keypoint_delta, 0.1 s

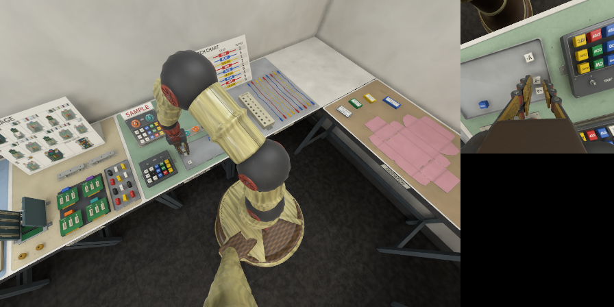R -268 829 437, 0 100 -1, -97 0 -26, 26. Camera 885, 0 89 45, 100 0 0

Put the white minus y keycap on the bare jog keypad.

R499508499501499502501500503
